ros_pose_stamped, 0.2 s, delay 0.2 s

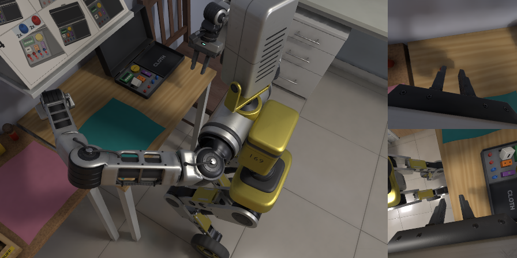R 271 -165 132, 1 34 -94, 100 -2 0, 32. L 624 224 41, 47 -23 -85, -43 -90 0, 30. Base. Camera -42 586 939, 20 -52 -83, -87 -48 9
right_pose: {position: {x: 0.2706, y: -0.1646, z: 0.1316}, orientation: {x: -0.701, y: -0.691, z: -0.125, w: 0.121}}
right_gripper: {position: 0.0319}
left_pose: {position: {x: 0.6237, y: 0.2245, z: 0.0408}, orientation: {x: 0.939, y: -0.213, z: 0.264, w: 0.061}}
left_gripper: {position: 0.0297}
base: {forward: 0.0000, left: 0.0000, turn_left: 0.000}

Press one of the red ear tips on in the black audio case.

right_pose: {position: {x: 0.2705, y: -0.1647, z: 0.1315}, orientation: {x: -0.701, y: -0.691, z: -0.125, w: 0.121}}
left_pose: {position: {x: 0.6411, y: 0.2439, z: 0.0380}, orientation: {x: 0.945, y: -0.176, z: 0.270, w: 0.048}}
base: {forward: -0.0002, left: 0.0000, turn_left: 0.000}
